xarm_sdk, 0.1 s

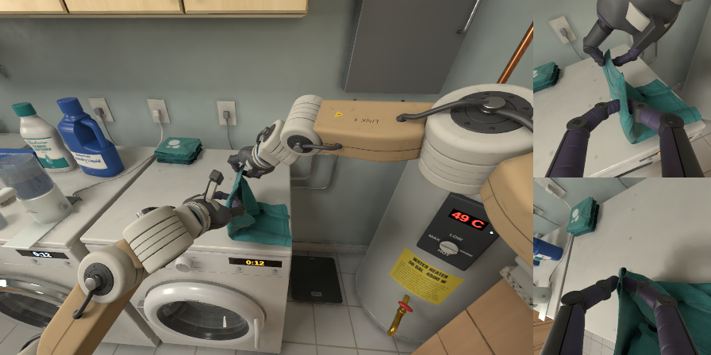R 622 44 150, 61 42 -67, -5 -83 -56, 0, tips 0 -10 145, 0 6 144. L 504 64 149, 84 -28 -46, -41 -89 -20, 0, tips 0 10 144, 0 -6 144. Base. Head -3 36. Camera 114 -4 491, 81 -4 -58, -5 -100 0
right.set_servo_cartesian([621.7, 44.0, 149.7, -140.2, -28.9, -25.7])
right.set_gripper_position(0)
right.move_thumb(0.0, -10.1, 144.7)
right.move_index(0.0, 6.5, 144.3)
left.set_servo_cartesian([504.3, 64.0, 149.4, -156.0, -60.0, -45.6])
left.set_gripper_position(0)
left.move_thumb(0.0, 10.2, 144.2)
left.move_index(0.0, -6.3, 143.7)
base.move(0.0, 0.0, 0.0)
head.move(-2.9, 35.6)

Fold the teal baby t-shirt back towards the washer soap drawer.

right.set_servo_cartesian([621.1, 41.9, 149.1, -140.2, -28.9, -25.7])
right.move_thumb(0.0, 5.7, 136.7)
right.move_index(0.0, -15.8, 131.9)
left.set_servo_cartesian([504.4, 62.6, 149.0, -156.0, -60.0, -45.7])
left.move_thumb(0.0, -3.9, 136.7)
left.move_index(0.0, 14.4, 132.5)
base.move(0.0, 0.2, 0.0)
